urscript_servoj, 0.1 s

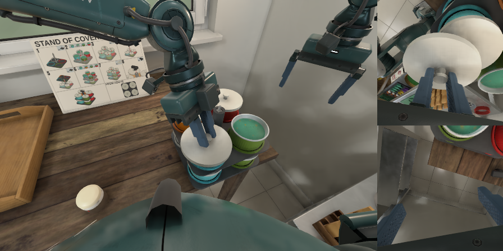R joints 98 69 -78 103 -82 109 -99, 419 -360 247, 0 0 -100, 70 71 0, 110. L joints 126 11 -112 105 -35 57 118, 308 -70 225, -28 -30 -91, 73 -68 0, 20. Torso joints 319. Base. Camera 108 -9 486, 67 -7 -74, -11 -99 0
servoj([1.7142, 1.2000, -1.3582, 1.7982, -1.4322, 1.8965, -1.7332]) # right
rq_move(0) # right
servoj([2.1917, 0.1991, -1.9559, 1.8323, -0.6096, 0.9918, 2.0551]) # left
rq_move(208) # left
set_torso([0.319])
set_base([0.000, 0.000, 0.0000])

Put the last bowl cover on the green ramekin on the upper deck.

servoj([2.1650, 0.0435, -1.9464, 1.6262, -0.5763, 0.9933, 2.1170]) # left
rq_move(227) # left
set_base([0.000, 0.000, -0.0001])
